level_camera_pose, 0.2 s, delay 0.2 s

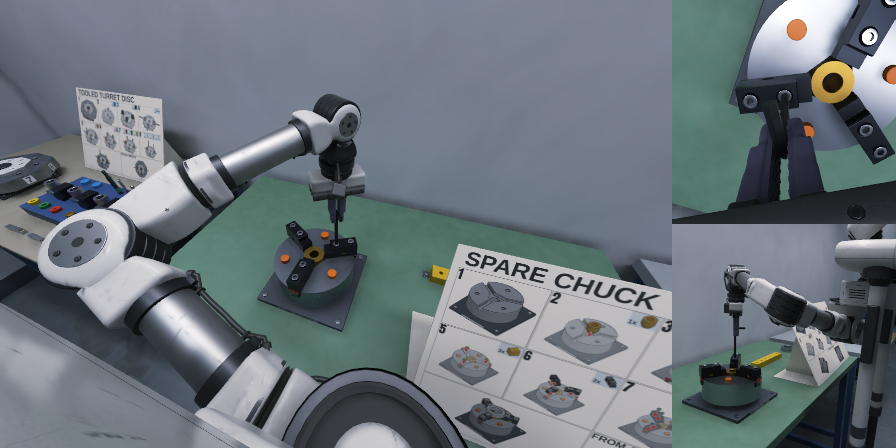R 2 360 398, 0 100 0, -96 0 -27, 8. Base. Camera 613, 0 70 72, 100 0 0
R500590349500600500404500473008 B500500500

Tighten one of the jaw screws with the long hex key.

R499590350500600500419500559000
